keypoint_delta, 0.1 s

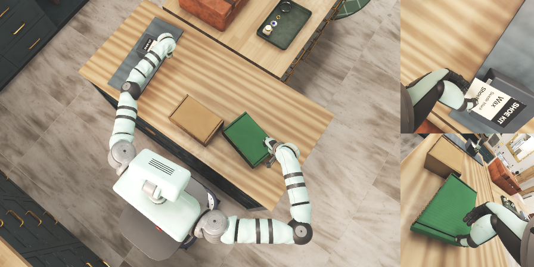R 260 1306 296, 5 99 -12, -35 14 93, 32, tips 12 17 105, 18 62 105, 3 62 105. L -263 1350 858, -55 55 63, -51 -82 26, 19, tips 13 -24 104, 18 -56 105, 4 -55 105. Base. Camera 1444, -4 96 28, 100 4 0

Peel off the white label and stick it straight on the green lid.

R500500500499501504502500496t500500500i500501500m500500500 L500500500503503499498496501t499500500i500501500m500501500 B500500500
